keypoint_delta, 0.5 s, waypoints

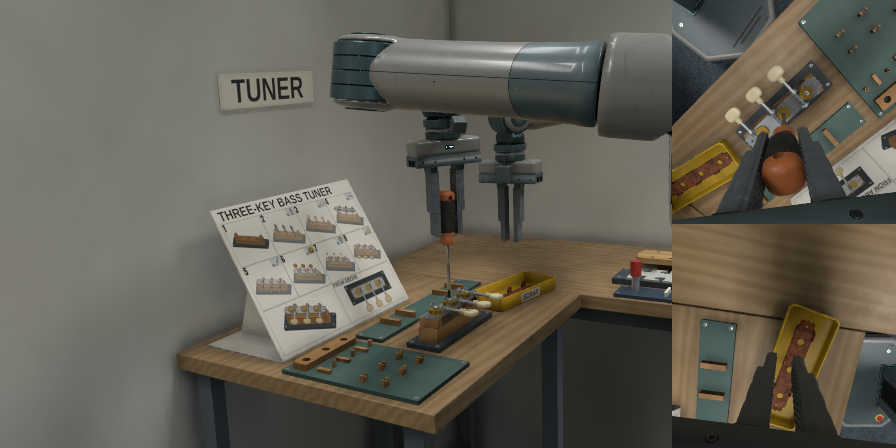R 366 348 1577, 0 100 0, 81 0 -58, 18. L 189 272 1330, 0 100 0, -94 0 -33, 33. Base. Camera 475, -1 19 98, 100 6 0

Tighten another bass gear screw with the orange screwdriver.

R500500500 L500499499549500475445501525 B500500500
